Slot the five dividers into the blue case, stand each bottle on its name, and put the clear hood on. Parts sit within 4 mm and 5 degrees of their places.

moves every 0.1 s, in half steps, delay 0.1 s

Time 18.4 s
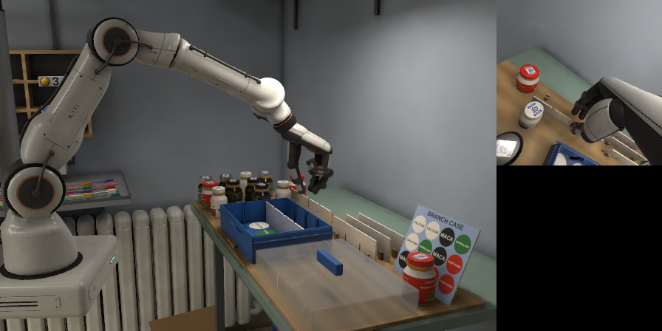C513 R540591575499600499595502531016t521548677i534584679m509585678r486557593l470555585e423492516

hold
hold
R498496498
hold
hold
R498508498
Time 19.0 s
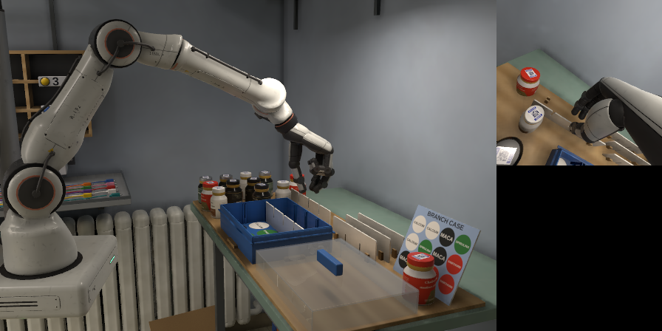C513 R541591577499600499595501532016t521548677i534584679m509585678r486557593l470555585e424493517

R498520498
R498534498
R498540498
R496534498502502500500
R496520498
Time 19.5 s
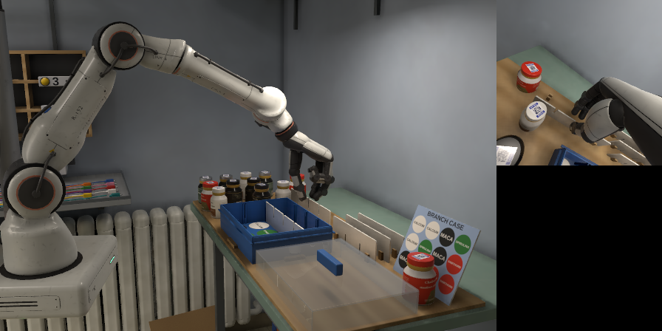C513 R541598576499600499595501532016t521548677i534584679m509585678r486557593l470555585e426494517

R498506498
hold
R498498498
Rt500504500i500495500m500497500
Rt500506500i500493500m500494500
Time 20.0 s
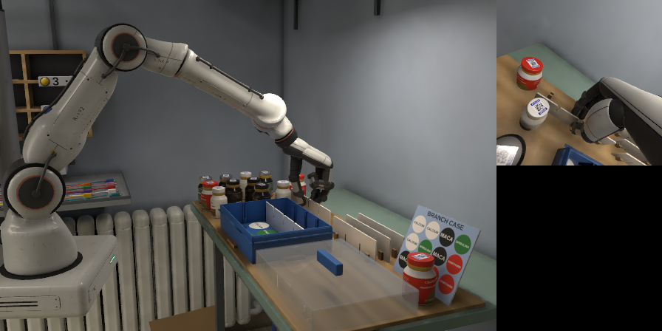C513 R540601576499600500595501531015t521548677i534584679m509585678r486557593l470555585e426495518

Rt500506499i500492499
Rt500506500i500493499m500494500
R498496498t500505500m500494500
R498484498t500500499i500499500m500498500
R498466498t500502499i499498499m500500499r499500499l500500498
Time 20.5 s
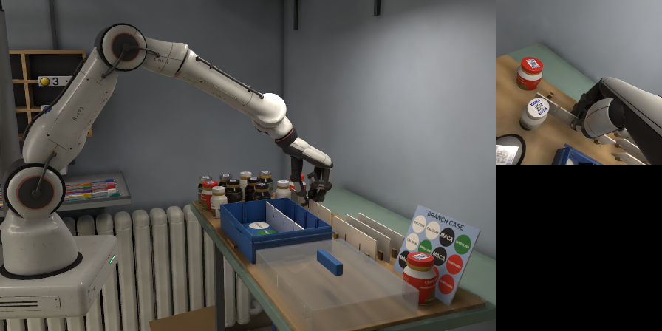C513 R540601576499600500595501531000t522554677i534576679m509576679r486557593l470555585e426495518

R498436498r499501497l501501497
R496412498t500505499i499496499m500498499r500500496l501500496
R493396491i500497500r500501496l501501497
R482402480
R460432453498500498500l500500499
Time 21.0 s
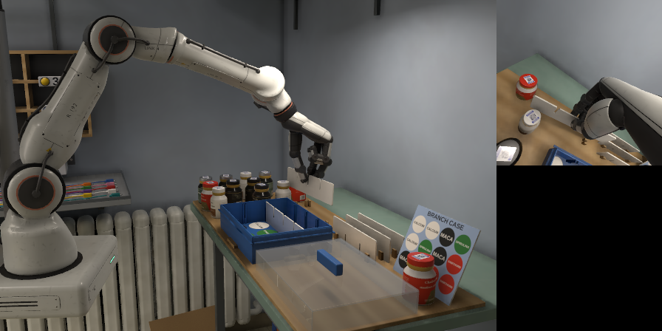C513 R540581575500600500595500531000t521554677i534574679m509577678r486557589l470556580e421491515

R437470428496500498500
R424492414496500498500
R424498412498500498500
R424500412498500498500
R424500412496500500500
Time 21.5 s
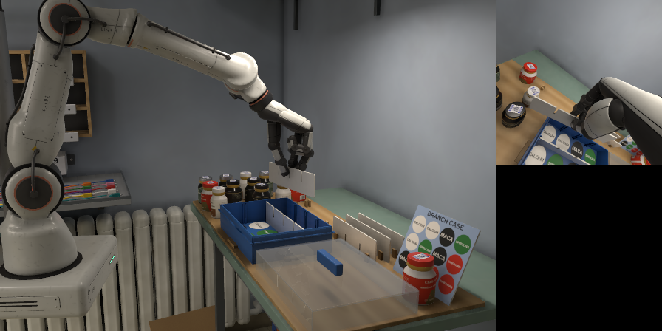C513 R523574556504600499595497531000t521554677i534574679m509577678r486558588l470556580e402482504

R426500416496500500500
R429500421496500500500
R440502430496500500500
R454504446
R470510466
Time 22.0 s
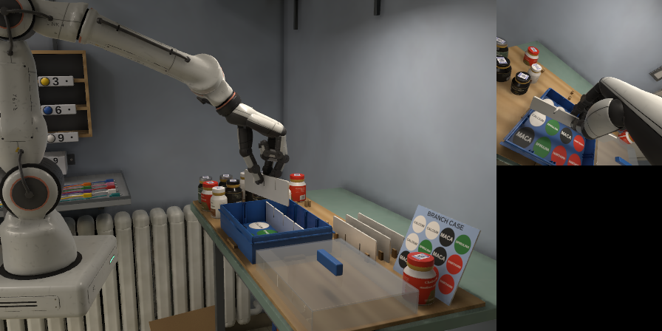C513 R505574536507600497595495531000t521554677i534574679m509577678r486558588l470556580e379479494

R484514480
hold
R498504498
hold
hold
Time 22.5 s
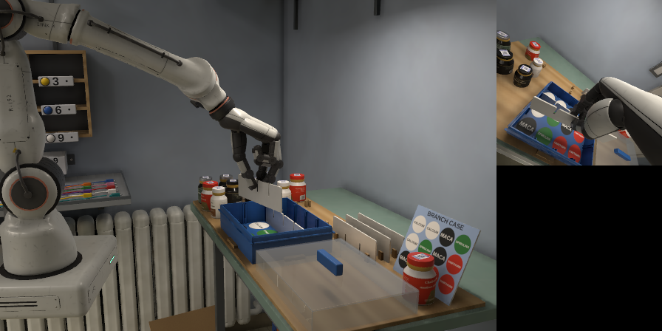C513 R502576532506600496595496531000t521554677i534574679m509577678r486558588l470556580e375479493

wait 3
R500500498
Rt502504499i499498499r500500499l501500499
R500500500
hold
hold
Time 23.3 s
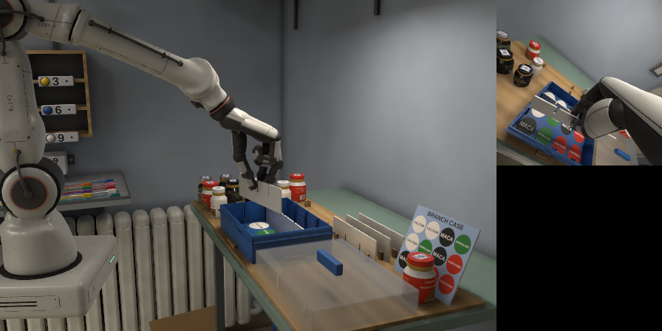C513 R503576532505600496595496531000t522554677i534574679m509576678r486558588l470556579e375479493

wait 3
R500506496504506499500
R500512496506512497500
R500520496504510497500
R498522498
R500522500
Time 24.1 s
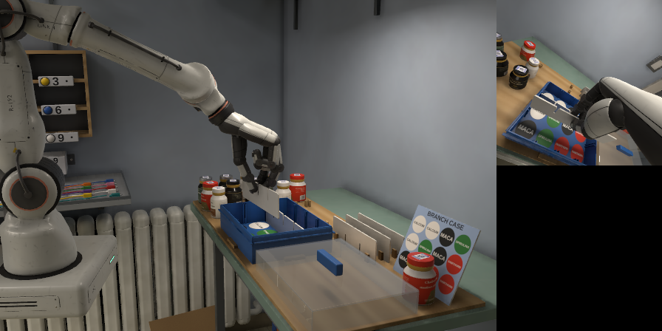C513 R503579532507600499597494525000t522554677i534574679m509576678r486558587l470556579e375479493

R504518500
R504516500
R502514500
R498508502
R496504503
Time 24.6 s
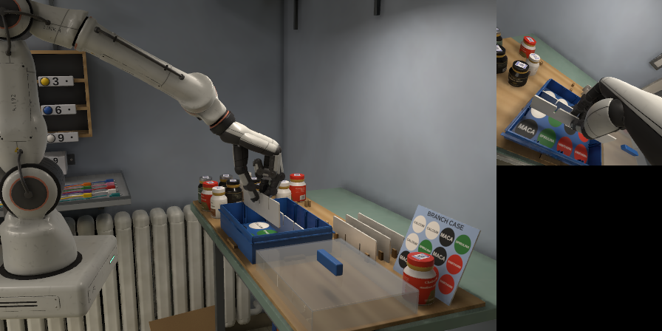C513 R504584532507600499597494525000t522554677i534574679m509576678r486558587l470556579e378479494

R498504500504500500500
R499506496506500501500
R499510494508500503500
R501510494508500503500
R502512496
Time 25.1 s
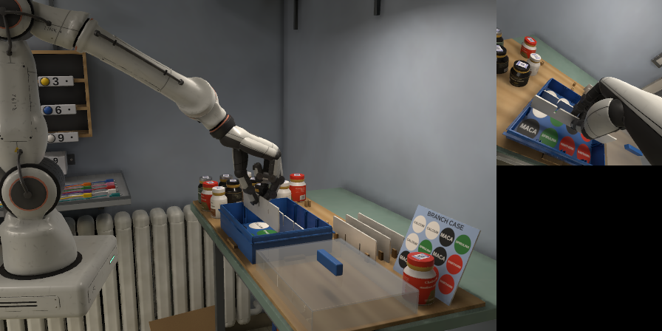C513 R503586532506600502597494525000t521554677i534574679m509576678r486558587l470556579e379479494

R500514496
R499510496
hold
hold
hold
hold
